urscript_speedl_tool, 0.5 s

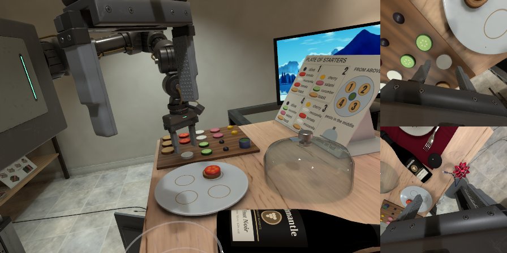R -44 43 236, 0 100 0, -61 0 -80, 110. L -61 296 733, 0 100 0, -79 1 -62, 61. Base. Camera 349, -5 30 95, 99 15 0

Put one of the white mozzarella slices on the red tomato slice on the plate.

speedl(in_tool([0.000, 0.000, 0.000, 0.00, 0.00, 0.00]), a=5) # right
rq_move(0) # right
speedl(in_tool([0.002, 0.002, 0.047, -0.02, -0.01, -0.02]), a=5) # left
rq_move(114) # left
set_base([0.000, 0.000, 0.000])
